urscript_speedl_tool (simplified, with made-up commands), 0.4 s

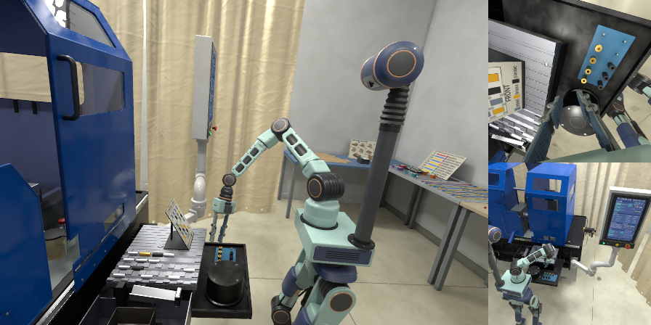R -69 656 1014, -13 94 -32, 79 30 54, 36. Base. Camera 1514, 2 26 96, 100 -9 0

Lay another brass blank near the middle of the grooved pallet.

speedl(in_tool([0.131, 0.127, 0.003, 0.04, -0.42, 0.60]), a=5)
rq_move(189)
set_base([0.000, 0.000, 0.000])
